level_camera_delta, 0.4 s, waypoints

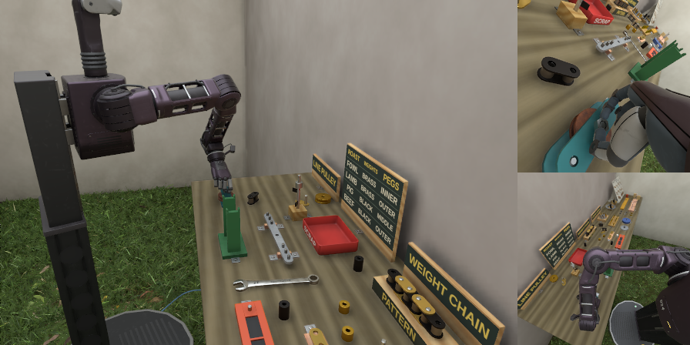R -119 557 1192, 0 100 0, 41 0 -91, 6, tips 14 26 90, 18 50 92, 5 37 53, -8 35 48, -18 35 43. Base. Camera 593, 0 37 93, 100 0 0

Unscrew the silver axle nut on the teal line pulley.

R501500500500392501494t501510496i500490494m500500500r500501499l501499500 B500500500
